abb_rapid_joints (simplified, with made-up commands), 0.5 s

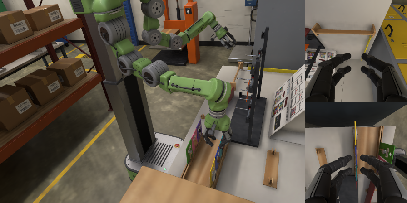R joints 18 24 49 26 138 122 -60, 603 -363 182, 0 1 -100, -100 0 0, 20, tips 18 -18 147, 18 18 147, -18 18 147, -18 -18 147. L joints 54 -14 63 61 63 -103 -108, 483 530 229, 64 0 -77, 0 100 0, 24, tips 19 20 147, 18 -20 147, -18 -20 147, -18 20 147. Torso joints 765. Base. Camera 761 -995 863, -47 68 -56, 87 46 -17
T_ROB_R: MoveAbsJ [17.8,23.9,48.7,26.0,138.0,122.4,-60.2], v10, fine, tool0;
T_ROB_R: g_MoveTo 19.8;
T_ROB_R: Set_thumb [18.5,-17.9,146.8];
T_ROB_R: Set_index [18.4,18.0,146.8];
T_ROB_R: Set_middle [-18.4,18.2,146.6];
T_ROB_R: Set_ring [-18.4,-17.8,146.6];
T_ROB_L: MoveAbsJ [54.2,-14.0,63.3,61.2,63.4,-102.6,-107.6], v10, fine, tool0;
T_ROB_L: g_MoveTo 24.3;
T_ROB_L: Set_thumb [18.5,20.2,146.8];
T_ROB_L: Set_index [18.4,-20.1,146.6];
T_ROB_L: Set_middle [-18.4,-20.3,146.6];
T_ROB_L: Set_ring [-18.4,20.2,146.5];
Set_torso [764.7];
Set_base [0.0,0.0,0.0];

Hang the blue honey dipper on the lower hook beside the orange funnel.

T_ROB_R: MoveAbsJ [17.9,23.9,45.4,27.2,140.1,118.3,-58.0], v50, fine, tool0;
T_ROB_R: Set_index [18.4,18.1,146.7];
T_ROB_R: Set_middle [-18.4,18.3,146.6];
T_ROB_R: Set_ring [-18.4,-17.6,146.5];
T_ROB_L: g_MoveTo 24.5;
T_ROB_L: Set_thumb [18.5,20.2,146.9];
T_ROB_L: Set_index [18.4,-19.6,146.7];
T_ROB_L: Set_middle [-18.4,-20.0,146.6];
T_ROB_L: Set_ring [-18.4,20.5,146.4];
Set_base [-0.1,-0.1,0.0];
